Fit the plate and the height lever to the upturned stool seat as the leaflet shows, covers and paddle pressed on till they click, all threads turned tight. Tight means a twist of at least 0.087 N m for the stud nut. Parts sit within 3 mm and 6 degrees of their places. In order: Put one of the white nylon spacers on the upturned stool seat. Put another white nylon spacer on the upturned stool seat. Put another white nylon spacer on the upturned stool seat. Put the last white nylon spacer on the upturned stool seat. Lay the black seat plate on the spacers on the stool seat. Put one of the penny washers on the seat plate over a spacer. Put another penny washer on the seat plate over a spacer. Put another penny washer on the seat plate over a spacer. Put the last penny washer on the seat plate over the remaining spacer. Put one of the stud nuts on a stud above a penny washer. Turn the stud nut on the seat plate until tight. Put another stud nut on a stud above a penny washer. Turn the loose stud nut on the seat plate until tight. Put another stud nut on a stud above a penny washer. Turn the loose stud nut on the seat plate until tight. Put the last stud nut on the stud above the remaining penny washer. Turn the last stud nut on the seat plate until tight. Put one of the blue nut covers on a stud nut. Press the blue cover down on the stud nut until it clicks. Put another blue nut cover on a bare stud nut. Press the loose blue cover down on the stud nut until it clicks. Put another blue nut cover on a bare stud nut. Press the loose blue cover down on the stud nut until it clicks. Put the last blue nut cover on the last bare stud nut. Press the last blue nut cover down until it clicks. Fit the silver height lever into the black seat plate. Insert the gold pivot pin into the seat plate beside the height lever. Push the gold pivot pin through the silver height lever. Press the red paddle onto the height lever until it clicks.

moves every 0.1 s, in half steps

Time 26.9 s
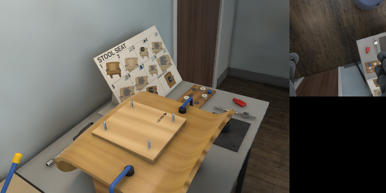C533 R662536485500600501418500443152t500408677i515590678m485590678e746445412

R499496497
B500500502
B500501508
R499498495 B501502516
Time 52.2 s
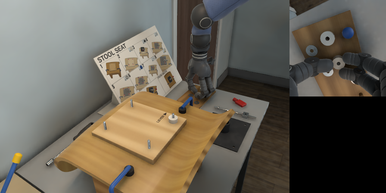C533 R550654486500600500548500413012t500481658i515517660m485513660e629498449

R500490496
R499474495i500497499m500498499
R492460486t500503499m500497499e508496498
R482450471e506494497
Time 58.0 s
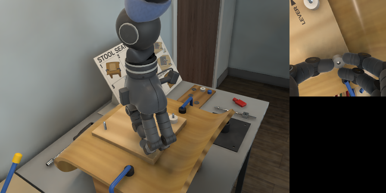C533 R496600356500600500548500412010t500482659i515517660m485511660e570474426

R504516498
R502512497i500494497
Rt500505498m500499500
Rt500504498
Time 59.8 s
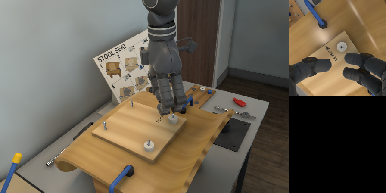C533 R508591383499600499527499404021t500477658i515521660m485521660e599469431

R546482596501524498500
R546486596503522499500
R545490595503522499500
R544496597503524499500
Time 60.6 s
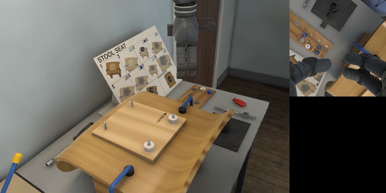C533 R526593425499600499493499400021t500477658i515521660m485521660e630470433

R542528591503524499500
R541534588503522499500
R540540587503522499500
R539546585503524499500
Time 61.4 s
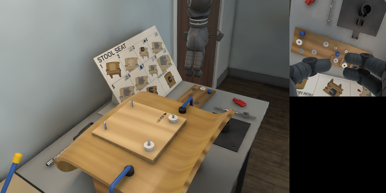C533 R543615463500600499459499409021t500477658i515521660m485521660e640478437

R534558577503524499500
R534560577503522499500
R534560577503522499500
R535558575502522501500e484532521
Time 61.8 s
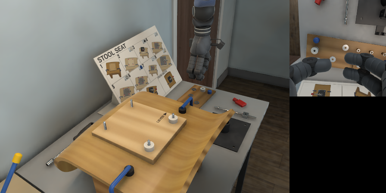C533 R551628480500600499444499417021t500477658i515521660m485521660e640485441

R534556573502522501500e480528519
R529550565504520500500
R524546555504518500500
R516540537502512501500
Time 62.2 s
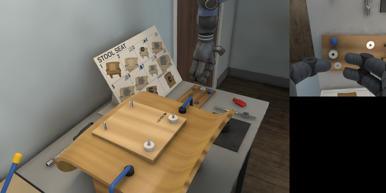C533 R557640494500600499433499426021t500477658i515521660m485521660e637491444

R508534518502506501500
R503520506
R500506500
hold
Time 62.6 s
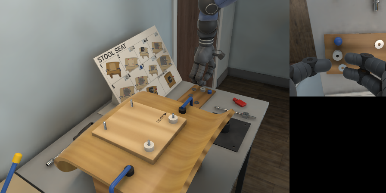C533 R557644496500600500432500427021t500477658i515521660m485521660e637494446

hold
hold
R501498498
hold
R499498497
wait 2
R499496497
hold
R499498497
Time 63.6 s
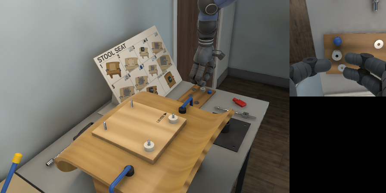C533 R557644495500600500432500427021t500477658i515521660m485521660e636494446

R500510500
R499526502
R499534502
R501536503499500497500
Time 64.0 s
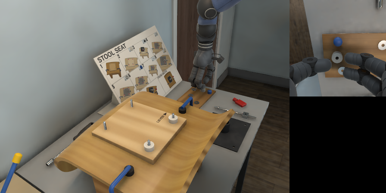C533 R557649496500600500432500427021t500477658i515521660m485521660e634497448

R502528501
R499520497500500500500
R501508498
hold
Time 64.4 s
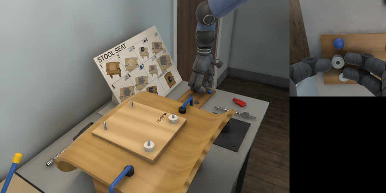C533 R557654496501600499432500427021t500477658i515521660m485521660e632499449

hold
R499496497
hold
hold
R499496497
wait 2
Rt500504500i500497500m500498500
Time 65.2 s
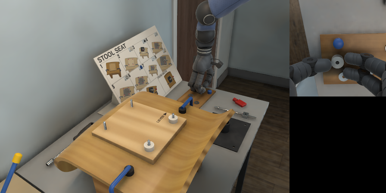C533 R557654496500600499432500427021t500477658i515521660m485521660e632499449

Rt500506500i500495500m500495500
Ri500495500
Rt500504500i500495500m500495500
Rt500498500i500500499m500495500
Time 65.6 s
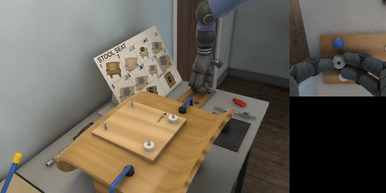C533 R557654496500600499432500427013t500482659i515518661m485517660e632499449

Ri500500499m500495500
Rm500495500
Rt500502499i500498499m500500499
Rt500504499i500497499m500500499
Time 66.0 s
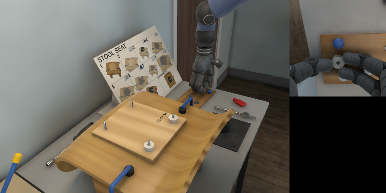C533 R557654496500600499432500427012t500480659i515517660m485512660e632499449

Rt500503499
hold
R499486497
R496472495
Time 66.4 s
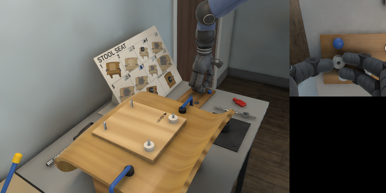C533 R557654496500600499432500427011t500481658i515517660m485512660e633499449

R486458485
R472450472
R458444460t500502499
R445438452t500503499i500496498m500499499
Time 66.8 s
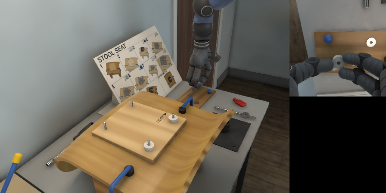C533 R551643491500600500432500427011t500481658i515517660m485512660e633494447

R437436445m500498499e479496500
R434434442t500503499i500495498
R437434441t500504499
R436434443t500504498m500498499
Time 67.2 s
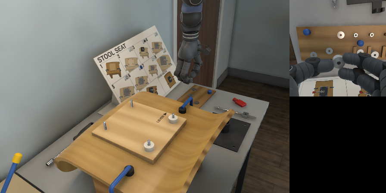C533 R537630479500600500432500427010t500482658i515517660m485512659e630491445

R434434442i500494497
R434434439t500504498i500493497m500498500
R435434437i500493496
R435438437500500500500
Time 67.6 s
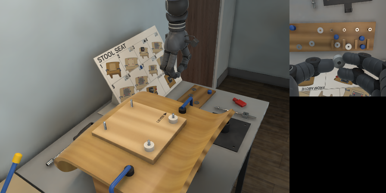C533 R525617468500600500431500427009t500483658i515517661m485510659e624488444

R436442435
R436444431
R438446427
R437450425
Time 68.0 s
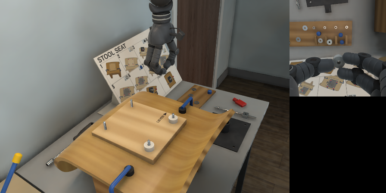C533 R509604452500600500432501427009t500483658i515517661m485510659e615487444

R439454421
R439458417
R441466413
R444470413
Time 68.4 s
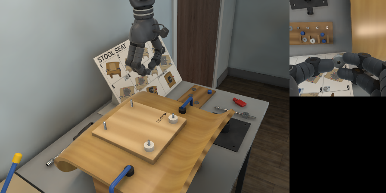C533 R495595435501600500431501427009t500483658i515517661m485510659e602488444

R445476411
R447480407
R453488406
R457492411i500492496m500501501
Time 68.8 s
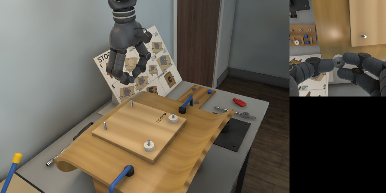C533 R484592415501600500431501427009t500483658i515517661m485510659e588490442

R459496414
R461496415
R463496416e442464460
R460496413e446422434
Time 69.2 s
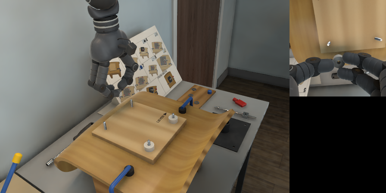C533 R474592397501600500431501427008t500483658i515517661m485510659e574486435

R460496413e446426430
R465496420e448462450
R469500434
R478510455
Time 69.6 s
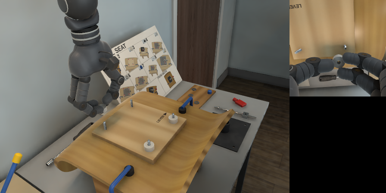C533 R466592380501600501431501427008t500483658i515517661m485510659e562474422

R490516473
R498508487
hold
hold
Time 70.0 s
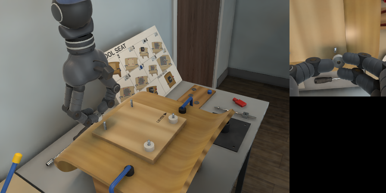C533 R464594377501600500431500427008t500483658i515517661m485510659e559475421

hold
hold
hold
hold
R505498499
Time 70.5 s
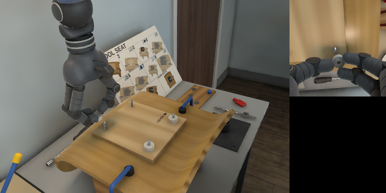C533 R464594377500600500431500427008t500483658i515517661m485510659e559475421

R507498500
hold
hold
hold
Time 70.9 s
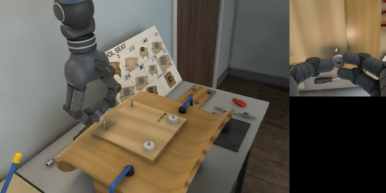C533 R465594377500600500431500427008t500483658i515517661m485510659e560475422

R512500495
R520502493
R520502493
R514502496
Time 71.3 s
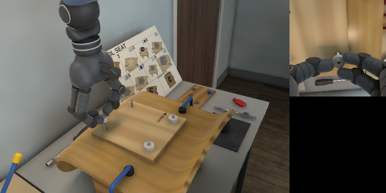C533 R467595376500600500431500427008t500483658i515517661m485510659e561476423

R509502496
R504502498
R504502498
R503504499
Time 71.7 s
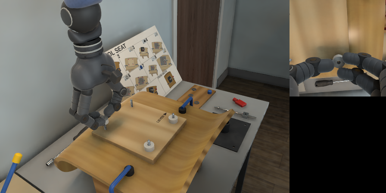C533 R468597376500600500431500427008t500483658i515517661m485510659e561477424

R503508499
R503512499
R504516498
R503518499
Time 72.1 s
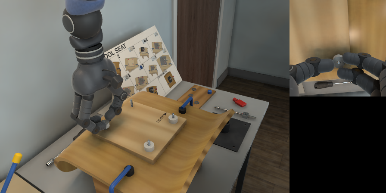C533 R468600376500600500431500427008t500483658i515517661m485510659e560478424

R503514499
R503510499
R504504498
hold
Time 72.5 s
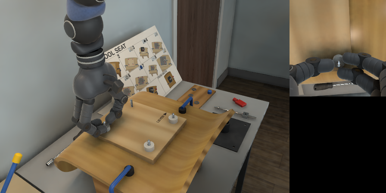C533 R468603376500600500431500427008t500482659i515517660m485510659e560480425

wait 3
Rt500503498i500494496
R503494499t500501500i500498499
R503480502t500499500i500501500m500501500
R507464508t500498500i500502500m500502500
R521460528500498500500t500496500i500503500m500504500
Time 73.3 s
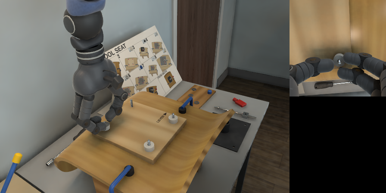C533 R468600376500600499431500427010t500482659i515519661m485510659e561479425

R531464550t500495500i500504500m500509500e546494520
R543472571500496500500t500497500i500502500m500509501e561472510
R551476584503494499500e570470510
R556476592503494499500e574486520
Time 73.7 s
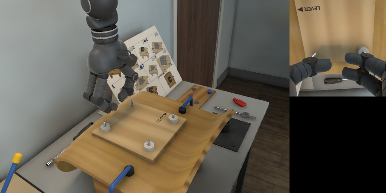C533 R477594391500600499434500425020t500477659i515522661m485520660e575474428

R557478593500496500500e574498524
R555482594500496500500
R555484594503494499500
R554492591503494499500
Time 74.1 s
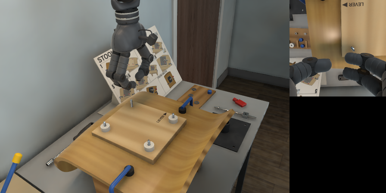C533 R488590411500600499437499423021t500477659i515521661m485520660e593473433

R556500592503496499500
R556514592503496499500
R553528588503494499500
R549544583503494499500e527510509
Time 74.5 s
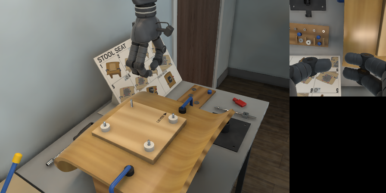C533 R500594431500600499440499420021t500477659i515521661m485520660e606474435

R546556577503494499500
R542570568
R538580559502496501500
R531586550502494501500
